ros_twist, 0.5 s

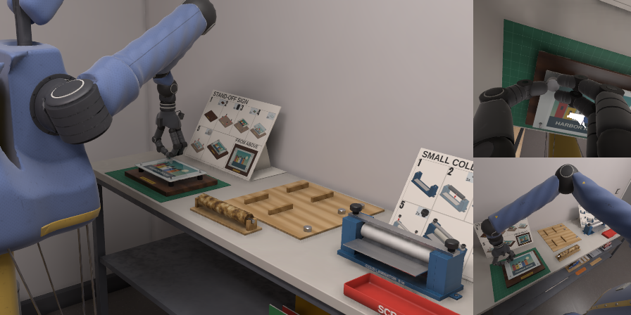R 727 293 62, 0 0 -100, 13 -99 0, 12, tips 0 -19 158, 15 17 161, -15 15 160. Camera -678 -1639 766, 64 71 -29, 74 -67 1

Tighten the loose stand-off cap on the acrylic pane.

twist: {linear: {x: 0.004, y: -0.002, z: -0.001}, angular: {x: 0.01, y: 0.00, z: -2.01}}
gripper: {position: 0.000}
thumb: {thumb_x: 0.000, thumb_y: 0.000, thumb_z: 0.000}
index: {index_x: 0.000, index_y: 0.000, index_z: 0.000}
middle: {middle_x: 0.000, middle_y: 0.000, middle_z: 0.000}
